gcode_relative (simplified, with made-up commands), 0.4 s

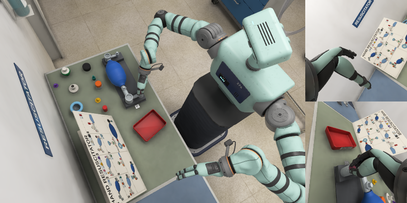R 420 -250 88, 4 1 -100, 77 63 3, 4, tips 13 31 104, 21 46 105, 6 50 105. L 519 214 365, 42 -2 -91, -83 39 -39, 81, tips 13 10 103, 20 -89 104, 6 -89 105. Base. Camera 719 159 1156, -27 -28 -92, -84 54 8

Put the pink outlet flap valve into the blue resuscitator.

T1 G91 G1 X0.1 Y0.1 Z6.7 A0.0 B0.0 C0.0 S15.5
T1 M100 (thumb) -0.2 -6.6 0.1
T1 M100 (index) 0.3 8.6 0.1
T1 M100 (middle) 0.1 7.0 0.4
